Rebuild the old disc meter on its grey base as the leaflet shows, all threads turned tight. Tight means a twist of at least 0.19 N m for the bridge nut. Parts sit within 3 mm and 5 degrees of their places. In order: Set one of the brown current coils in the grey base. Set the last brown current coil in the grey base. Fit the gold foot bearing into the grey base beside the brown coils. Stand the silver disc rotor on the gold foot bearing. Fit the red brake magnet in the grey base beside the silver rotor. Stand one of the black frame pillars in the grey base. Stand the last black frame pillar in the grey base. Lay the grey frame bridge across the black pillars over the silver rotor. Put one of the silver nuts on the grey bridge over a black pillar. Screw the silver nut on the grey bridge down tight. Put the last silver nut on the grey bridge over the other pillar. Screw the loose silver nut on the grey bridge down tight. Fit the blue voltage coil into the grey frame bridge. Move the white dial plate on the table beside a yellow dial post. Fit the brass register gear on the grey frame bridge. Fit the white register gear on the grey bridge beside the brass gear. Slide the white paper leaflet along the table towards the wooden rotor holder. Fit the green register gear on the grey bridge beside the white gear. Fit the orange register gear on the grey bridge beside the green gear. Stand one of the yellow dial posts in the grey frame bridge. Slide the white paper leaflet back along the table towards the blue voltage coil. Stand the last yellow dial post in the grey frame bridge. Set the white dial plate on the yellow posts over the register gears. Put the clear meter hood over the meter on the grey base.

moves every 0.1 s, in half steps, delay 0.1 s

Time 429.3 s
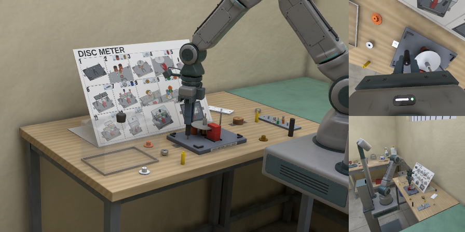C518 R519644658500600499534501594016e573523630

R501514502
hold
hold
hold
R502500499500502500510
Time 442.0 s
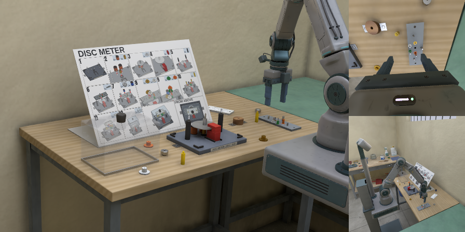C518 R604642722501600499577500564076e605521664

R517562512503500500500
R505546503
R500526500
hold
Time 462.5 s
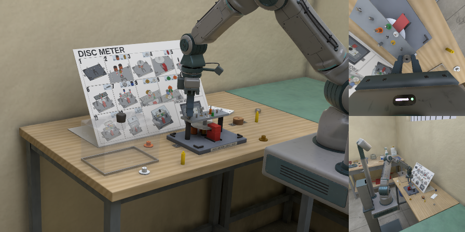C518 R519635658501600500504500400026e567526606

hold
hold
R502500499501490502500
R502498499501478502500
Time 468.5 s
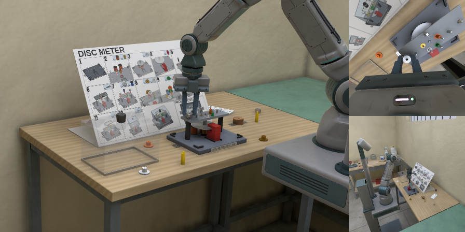C518 R519635659500600500600500494024e574521618

R500498497498614501500
R500498497500612500500
R499498498500612500500
R499498498500612500500
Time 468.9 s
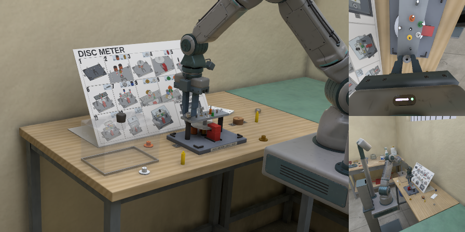C518 R519635659500600500565500424024e571523612

R499498498501612502500
R497498500501612502500
R497498500501612502500e480524457
R498498501501612502500
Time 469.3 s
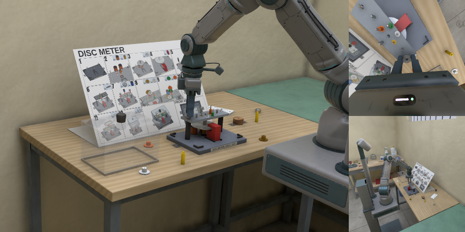C518 R519635658500600500490500400024e567527604

R498498501501602502500
R498498501501586502500
R498498501501558502500
R498498501501528502500
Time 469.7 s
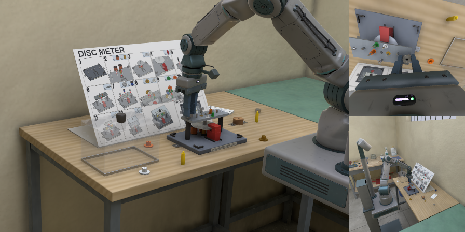C518 R519635658500600500435500424024e564531598

hold
hold
R498496501500500500510
R497496503500500500507
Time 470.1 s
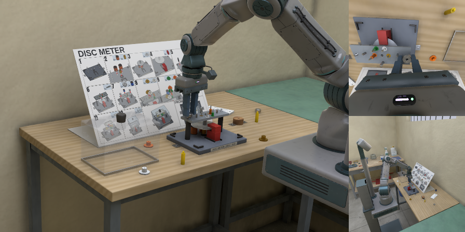C518 R518635658500600500432500426033e564531597

R501500504500496500500
R501500502500484500500
R500498500500466500500
R500496500500436500500
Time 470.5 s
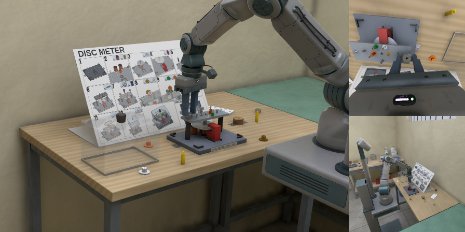C518 R518635658500600500441500419031e564530599

R500498503499408498500
R501498502499392498500
R500500500500390500500
R500500500500390500500e517482530
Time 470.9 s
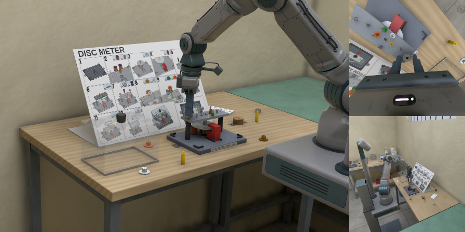C518 R518634659500600500507500400031e568526606

R500500500500390500500
R500500500500390500500
R502498499500390500500
R500498500500390500500
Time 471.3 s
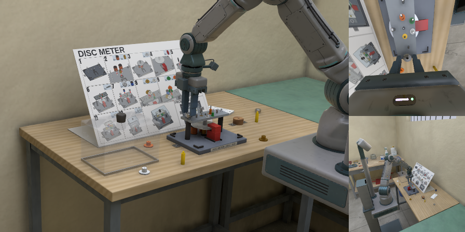C518 R519634658500600500576500435031e571522613

R500500500499390498500
R500502500499390498500
R500500500500390500500
R500498500500390500500
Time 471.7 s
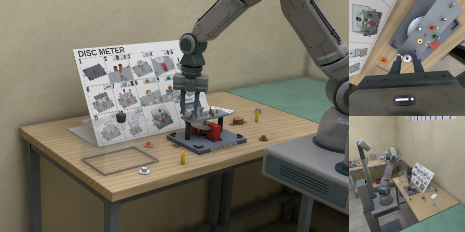C518 R518634658500600500600500507031e575520620

R502500499500392500500
R500500500500392500500e511496525
R500500500500390500500
R500500500500390500500
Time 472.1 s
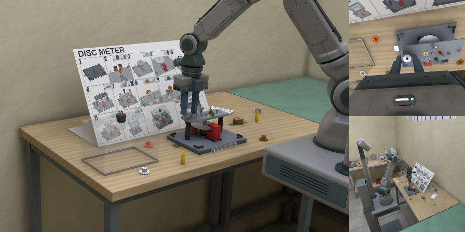C518 R518634658500600500566500575031e577519626

R500500500499390498500
R501500502499390498500
R500500500500390500500
R502500499500390500500
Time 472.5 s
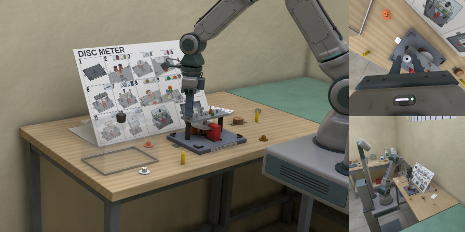C518 R518634659500600500494500600031e580519632

R502500499500390500500
R500500500500390500500
R500500500500390500500e509500524
R500500500500390500500
